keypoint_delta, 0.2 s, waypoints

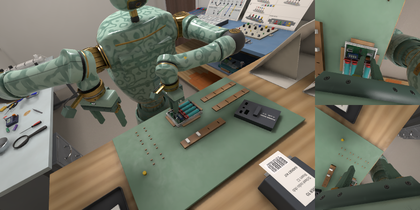R -226 352 326, -1 100 1, -96 -1 28, 78. L -20 480 469, 0 100 0, -48 0 88, 19. Base. Camera 533, -14 68 72, 98 20 0

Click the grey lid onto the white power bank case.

R500500500 L518475496500501500501501500
